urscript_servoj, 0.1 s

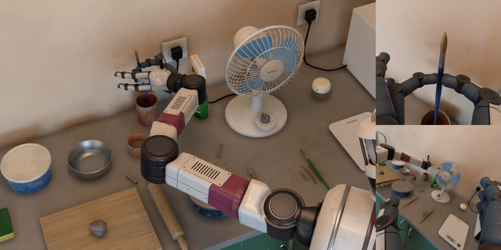R joints 145 76 65 144 -21 -13 27, 351 -65 411, 25 96 -7, 90 -21 37, 126, tips 0 -75 145, 23 74 147, 0 74 147, -23 74 147. L joints 108 87 67 86 7 72 6, 493 838 232, 28 95 -13, 96 -29 0, 2, tips 0 14 128, 23 -82 143, 0 -7 131, -23 -82 143. Torso joints 230. Camera -763 87 1469, 63 29 -72, 39 -92 -3
servoj([2.5364, 1.3223, 1.1372, 2.5108, -0.3695, -0.2252, 0.4737]) # right
rq_move(0) # right
set_thumb([0.000, -0.075, 0.145]) # right
set_index([0.023, 0.074, 0.147]) # right
set_middle([0.000, 0.074, 0.147]) # right
set_ring([-0.023, 0.074, 0.147]) # right
servoj([1.8921, 1.5163, 1.1730, 1.5073, 0.1160, 1.2542, 0.1014]) # left
rq_move(250) # left
set_thumb([0.000, 0.014, 0.128]) # left
set_index([0.023, -0.082, 0.143]) # left
set_middle([0.000, -0.007, 0.131]) # left
set_ring([-0.023, -0.082, 0.143]) # left
set_torso([0.230])

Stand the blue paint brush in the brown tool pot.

servoj([2.5371, 1.3232, 1.1373, 2.5111, -0.3696, -0.2258, 0.4740]) # right
servoj([1.8383, 1.4958, 1.1230, 1.4870, 0.0761, 1.2460, 0.2183]) # left
rq_move(255) # left
set_thumb([0.000, 0.010, 0.127]) # left
set_middle([0.000, -0.002, 0.129]) # left
